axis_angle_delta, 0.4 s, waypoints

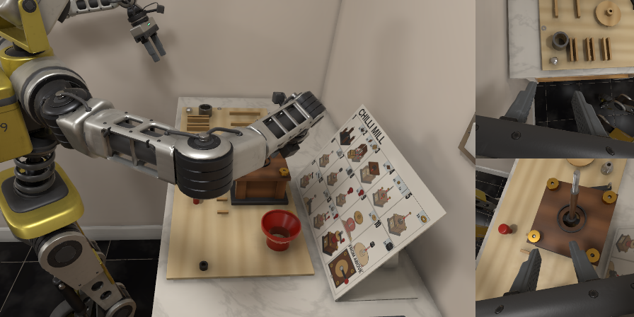R 442 -353 180, 4 50 -86, 100 -9 0, 42. L 505 282 224, 30 -36 -88, -77 -64 0, 52. Camera -112 -866 706, 54 60 -58, 77 -63 6

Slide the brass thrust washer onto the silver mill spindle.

right position: 3.8 -6.2 -6.2; rotation: -0.82 -0.49 -0.31 0.3
left position: 0.1 -0.1 0.0; rotation: -0.09 0.24 -0.97 0.1
